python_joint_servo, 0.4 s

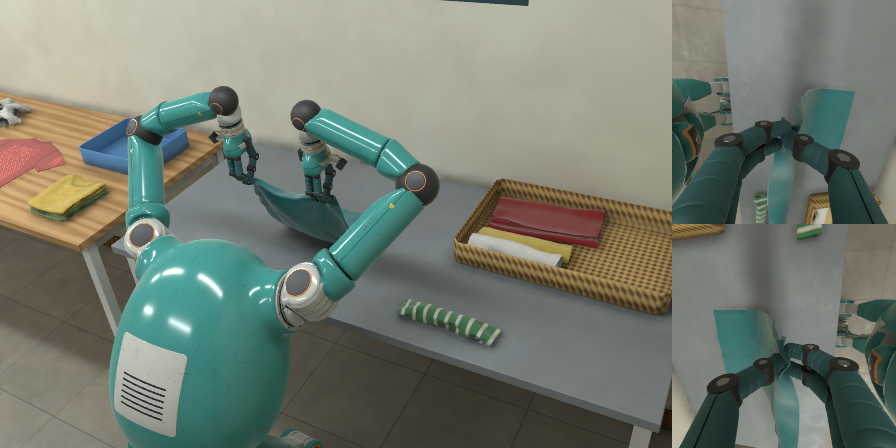R joints 150 66 -64 113 124 -107 -93, 377 -109 274, 15 0 -99, -99 0 -15, 0, tips 0 -6 143, 12 8 145, -12 8 145. L joints 149 69 -63 113 -56 109 86, 378 125 276, 16 -1 -99, 99 0 16, 0, tips 0 5 142, 12 -1 142, -12 -9 145. Torso joints 330. Base. Camera -798 -915 1153, 69 46 -56, 50 -86 -10
right.servo_j([2.620, 1.160, -1.120, 1.964, 2.168, -1.873, -1.617])
right.gripper.move(0.000)
right.move_thumb(0.000, -0.006, 0.143)
right.move_index(0.012, 0.008, 0.145)
right.move_middle(-0.012, 0.008, 0.145)
left.servo_j([2.606, 1.203, -1.100, 1.973, -0.969, 1.894, 1.497])
left.gripper.move(0.000)
left.move_thumb(0.000, 0.005, 0.142)
left.move_index(0.012, -0.001, 0.142)
left.move_middle(-0.012, -0.009, 0.145)
torso.move(0.330)
base.move(0.000, 0.000, 0.000)

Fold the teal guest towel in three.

right.servo_j([2.671, 1.142, -1.096, 1.919, 2.126, -1.924, -1.631])
right.move_thumb(0.000, 0.011, 0.132)
right.move_index(0.012, -0.008, 0.138)
right.move_middle(-0.012, -0.008, 0.138)
left.servo_j([2.659, 1.187, -1.080, 1.930, -1.013, 1.936, 1.483])
left.move_thumb(0.000, -0.012, 0.132)
left.move_index(0.012, 0.007, 0.138)
left.move_middle(-0.012, 0.009, 0.137)
base.move(0.000, 0.000, 0.001)
